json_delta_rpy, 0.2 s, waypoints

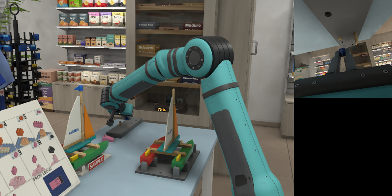R 639 -664 831, -12 -81 -58, 99 -15 0, 15. Base. Camera 264 816 1258, 18 -96 -21, -98 -19 1

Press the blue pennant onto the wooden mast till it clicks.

{"arm": {"position": {"x": -1.8, "y": 2.6, "z": 12.0}, "grip": 0.00}}
